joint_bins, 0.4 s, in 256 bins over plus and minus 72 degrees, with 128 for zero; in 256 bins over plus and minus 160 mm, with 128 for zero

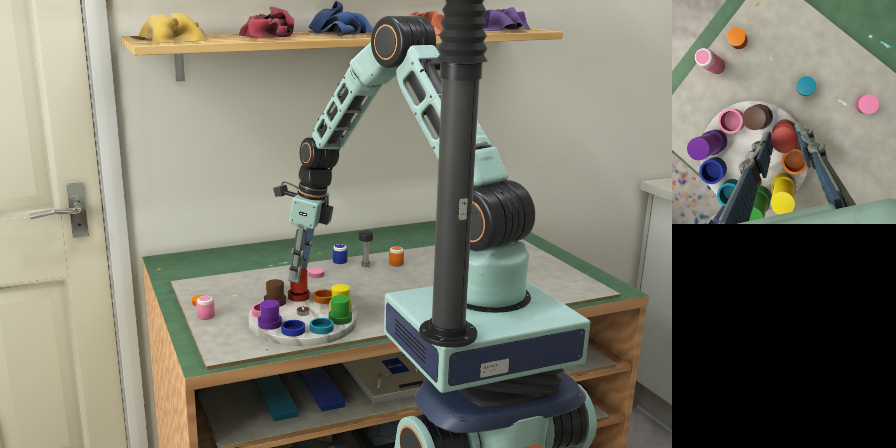R joints -14 37 4 104 8 31 -44, 525 190 957, 11 15 -98, 82 -57 0, 39. Torso joints 440. Base. Camera -1020 667 1607, 89 -33 -32, -35 -94 0

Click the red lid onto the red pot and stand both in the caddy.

128 131 128 128 128 125 127 47 128 128 128 128
